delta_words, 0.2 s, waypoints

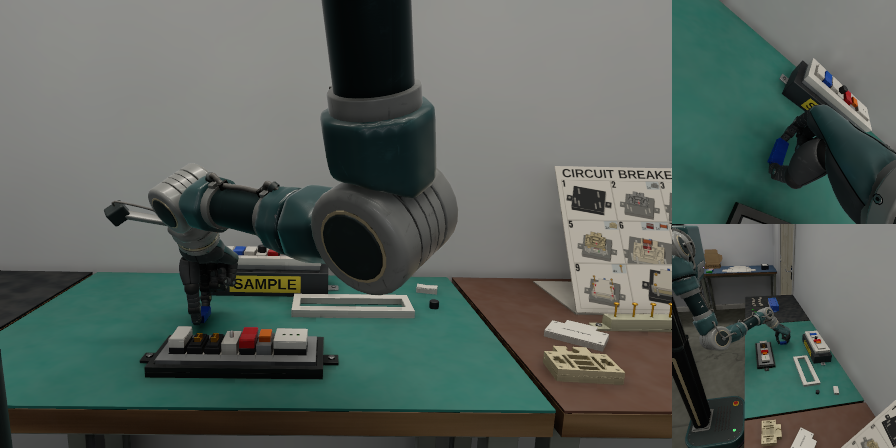R -210 284 710, -1 100 0, 0 0 100, 21, tips 15 21 124, 15 71 125, 7 44 64, -9 40 57, -21 40 52. Base. Camera 309, 0 19 98, 100 -2 0

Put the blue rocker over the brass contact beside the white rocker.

R right 5 up 18 near 21 ccw 1 close 15t501512498i501488498m500501498r499501499l500500500 B500500500
